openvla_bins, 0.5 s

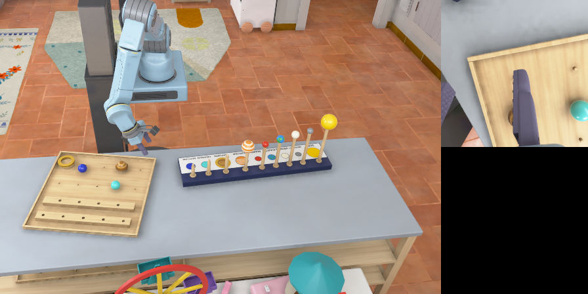R -276 14 1617, 37 72 58, -5 64 -77, 61. Camera 1199, 5 -76 -65

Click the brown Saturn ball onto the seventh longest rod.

50 150 139 128 128 128 215
